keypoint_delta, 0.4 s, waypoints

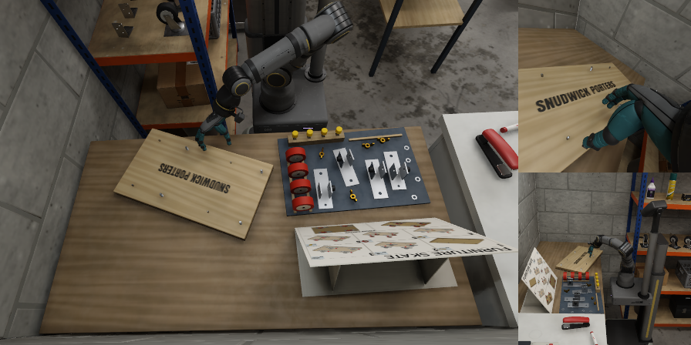R -176 785 486, 10 95 -30, -99 6 -14, 66, tips 13 0 104, 18 78 105, 4 79 105. Base. Camera 890, -5 90 44, 100 5 0

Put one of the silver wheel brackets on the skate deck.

R670502485490498481498494487t500502500i500499500m500498500 B500500500
